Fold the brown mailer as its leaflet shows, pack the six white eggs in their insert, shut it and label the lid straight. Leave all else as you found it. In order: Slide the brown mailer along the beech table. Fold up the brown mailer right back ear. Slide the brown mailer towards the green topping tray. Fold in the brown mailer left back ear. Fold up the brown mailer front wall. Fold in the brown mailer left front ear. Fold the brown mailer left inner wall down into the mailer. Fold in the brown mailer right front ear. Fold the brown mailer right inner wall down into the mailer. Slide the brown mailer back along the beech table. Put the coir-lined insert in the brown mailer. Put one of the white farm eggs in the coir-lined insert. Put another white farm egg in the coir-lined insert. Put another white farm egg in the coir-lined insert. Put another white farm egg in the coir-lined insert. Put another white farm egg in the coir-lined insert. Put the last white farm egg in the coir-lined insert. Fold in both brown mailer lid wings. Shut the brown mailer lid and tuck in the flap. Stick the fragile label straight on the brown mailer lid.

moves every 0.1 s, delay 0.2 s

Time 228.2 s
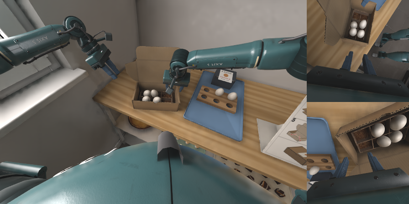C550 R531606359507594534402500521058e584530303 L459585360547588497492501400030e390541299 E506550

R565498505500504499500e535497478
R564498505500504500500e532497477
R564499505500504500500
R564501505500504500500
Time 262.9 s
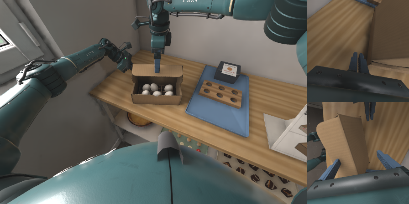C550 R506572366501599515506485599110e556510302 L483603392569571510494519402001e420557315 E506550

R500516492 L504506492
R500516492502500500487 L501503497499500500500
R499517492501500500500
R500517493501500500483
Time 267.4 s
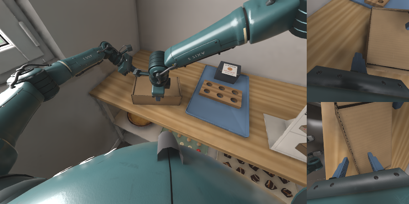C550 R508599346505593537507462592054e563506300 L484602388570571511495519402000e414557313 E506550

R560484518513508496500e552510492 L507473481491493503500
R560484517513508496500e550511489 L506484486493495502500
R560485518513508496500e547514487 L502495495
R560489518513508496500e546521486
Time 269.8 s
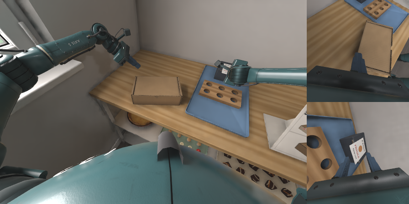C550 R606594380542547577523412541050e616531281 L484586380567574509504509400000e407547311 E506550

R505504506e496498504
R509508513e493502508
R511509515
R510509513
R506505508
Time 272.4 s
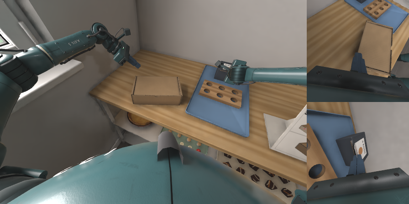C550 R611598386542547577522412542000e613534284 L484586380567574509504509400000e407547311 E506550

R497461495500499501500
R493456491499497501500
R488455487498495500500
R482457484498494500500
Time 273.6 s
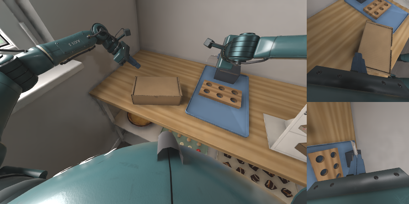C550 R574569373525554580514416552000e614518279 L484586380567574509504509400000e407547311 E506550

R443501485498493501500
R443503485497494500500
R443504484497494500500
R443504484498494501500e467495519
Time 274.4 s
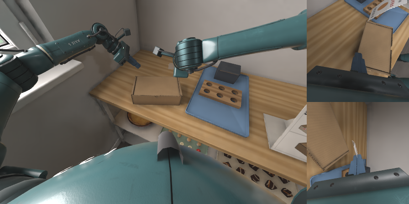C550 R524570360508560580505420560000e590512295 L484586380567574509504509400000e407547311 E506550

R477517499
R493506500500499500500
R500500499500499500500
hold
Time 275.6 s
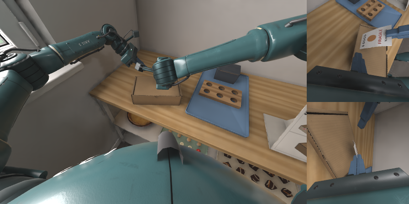C550 R510583357503562579503421562000e577519303 L494587376567574500496504400000e413548314 E506550

R500517494 L530508493498503500500
R500517495 L528509495
R499518495 L524510496
R499516496 L518512498
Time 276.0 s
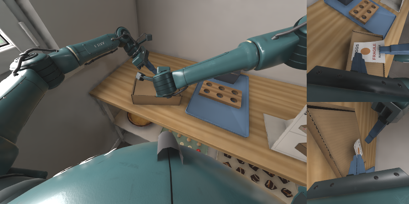C550 R510591355503562579503421562000e576523304 L507590372567574493489500401000e422549317 E506550

R500510498 L509514499
L503514500
L501508500
hold
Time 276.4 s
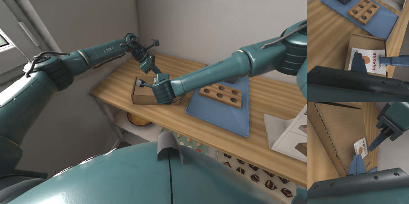C550 R510596353503562579503421562000e575527305 L514595371567574493490500401000e427552318 E506550

L500500500
hold
L500501500
L500504500
L500507501
L500509502
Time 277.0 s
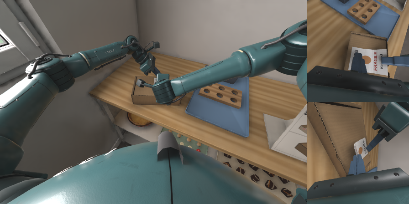C550 R510596353503562579503421562000e575527305 L514597371567574493490500401000e428553318 E506550

L500508501
L500505500
hold
hold
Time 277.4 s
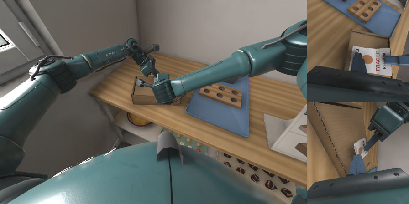C550 R510596354503562579503421562000e575527305 L514600372567574493490500401000e429554318 E506550

R500501500500500500516
hold
R500500500
hold
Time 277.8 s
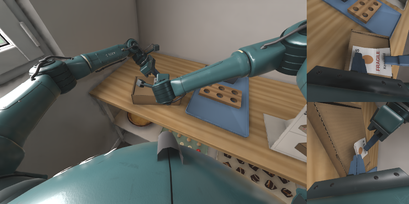C550 R510596354503562579502421561003e575528305 L514600372567574493490501401000e428554318 E506550

hold
hold
R500493492e501491498
R500486483
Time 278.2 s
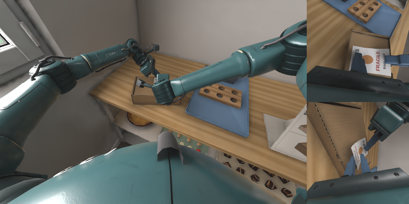C550 R510596353503562579502421561016e575528305 L514600372567574493490501401000e428554318 E506550

R503483479
R509482481500500500524
R519479483
R529479485499500500540 L500504500
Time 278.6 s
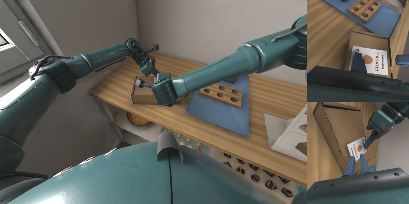C550 R511591347503561579502421561016e576523304 L514599372567574493490501401000e428554318 E506550

R536484491497499501540 L500498501
R540490497496498502500e548490474 L500492498
R543493501496498503500e551492468 L500490483
R542494502495497503500 L498495468
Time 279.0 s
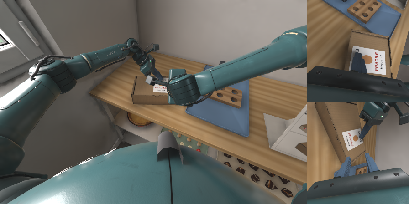C550 R522582341502563578503422563047e589517298 L514599372567574493489500401000e429554318 E506550

R542495502495497503500 L498504475
R542495503495497504500 L500509491
R543495504495497504500e536504457 L501510500
R541495503496497503500e528504460 L500509500
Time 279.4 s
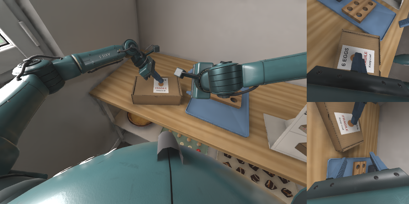C550 R541580341496568573503427568069e611516282 L513597363567574494490501401000e421553316 E506550

R524496501
R508500501499500501500
L499498500
L499492497
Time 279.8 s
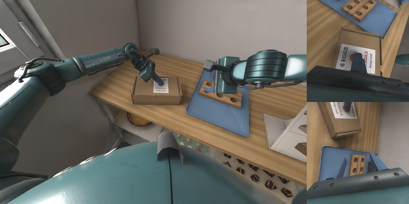C550 R556578342490571569504431572069e623518266 L513600363567574494490501401000e420555316 E506550

L500491482
R500499499 L500495468e480492494
L499503476
L499508491
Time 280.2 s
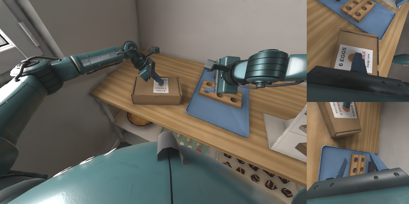C550 R556578342490572569504431572069e623518266 L513598359567574493489500401000e418553315 E506550

L500512499
L500509501
R500500500 L500505500
hold
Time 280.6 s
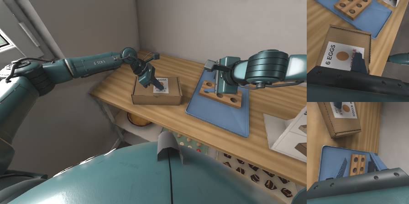C550 R556578342490572569504431572069e623518266 L513600353567574493490500401000e414553313 E506550

hold
hold
L495486500500500502520
L489468501500500503540
L480459503502499504540
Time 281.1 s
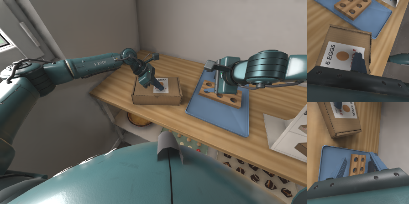C550 R556578342490572569504431572069e623518266 L513600353567574493490501401000e414554314 E506550

L470465503502499507540
L463470505502498509540
L459473506502498510540
L458474505503498510535
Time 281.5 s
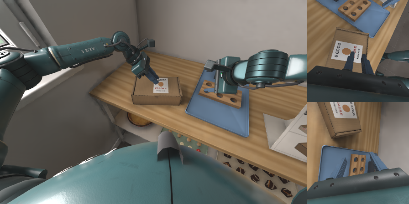C550 R556578342490572569504431572069e623518266 L505586354562578496491502400026e409545312 E506550

L461475505503498509500
L476484503501499506500
L492495501
hold
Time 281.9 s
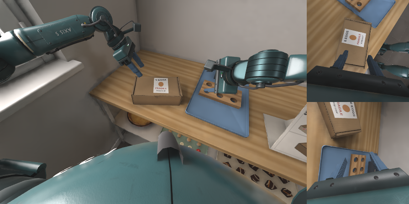C550 R556578342490572569504431572069e623518266 L487575357550586501494505400062e401536308 E506550

hold
hold
hold
hold
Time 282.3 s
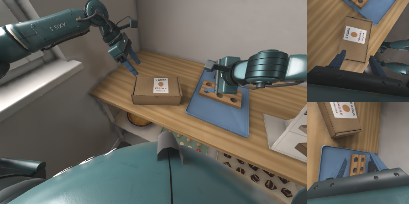C550 R556578342490572569504431572069e623518266 L485573357548587501494505400070e401535308 E506550

hold
hold
hold
hold
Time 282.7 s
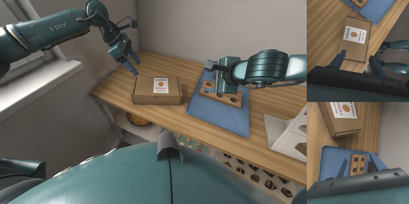C550 R556578342490572569504431572069e623518266 L485573357548587501494505400070e401535308 E506550

hold
hold
hold
hold
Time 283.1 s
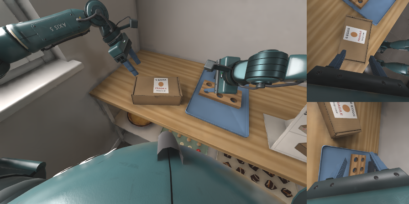C550 R556578342490572569504431572069e623518266 L485573357548587501494505400070e401535308 E506550

done
